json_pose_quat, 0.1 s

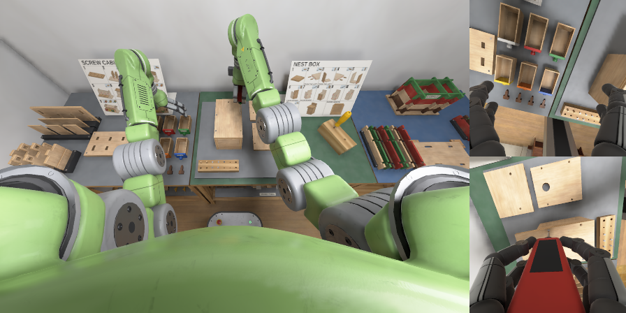R 640 -28 264, 1 -1 -100, -99 15 -1, 34, tips 19 -24 146, 18 26 145, -18 27 146, -18 -23 145. L 550 312 224, 1 0 -100, 26 -96 0, 126, tips 19 89 137, 18 -89 137, -18 -89 137, -18 89 137. Base. Head 0 65. Camera 91 1 792, 42 0 -91, 0 -100 0
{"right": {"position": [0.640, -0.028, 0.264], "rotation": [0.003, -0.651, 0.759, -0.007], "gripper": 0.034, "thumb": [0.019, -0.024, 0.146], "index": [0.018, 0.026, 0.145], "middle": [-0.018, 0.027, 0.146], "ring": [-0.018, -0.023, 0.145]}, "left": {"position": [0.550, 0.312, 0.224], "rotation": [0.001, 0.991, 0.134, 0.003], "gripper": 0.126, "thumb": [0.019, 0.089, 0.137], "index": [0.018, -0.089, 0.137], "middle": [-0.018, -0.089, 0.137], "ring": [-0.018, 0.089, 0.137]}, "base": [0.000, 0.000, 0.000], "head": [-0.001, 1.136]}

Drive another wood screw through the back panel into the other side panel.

{"right": {"position": [0.639, -0.029, 0.250], "rotation": [0.001, -0.646, 0.763, -0.006], "gripper": 0.019, "thumb": [0.019, 0.016, 0.123], "index": [0.018, -0.027, 0.111], "middle": [-0.018, -0.027, 0.111], "ring": [-0.018, 0.027, 0.112]}, "left": {"position": [0.551, 0.312, 0.223], "rotation": [0.000, 0.991, 0.134, 0.002], "ring": [-0.018, 0.089, 0.136]}}
